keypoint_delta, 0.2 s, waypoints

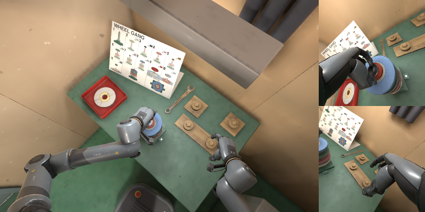R 211 847 118, -23 97 6, 28 1 96, 48, tips 17 2 124, 27 90 125, 6 44 75, -13 40 67. L -69 893 246, -1 100 0, -42 -1 -91, 5, tips 17 -31 107, 25 -61 108, 6 -44 71, -13 -40 63. Base. Camera 1076, -2 94 34, 100 2 0

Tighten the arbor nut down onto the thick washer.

R501501500498499496500499504t500500500i500500500m500500499r500499499 L500500501496500510507500489t501494498i500507497m500500497r500500497 B500500500
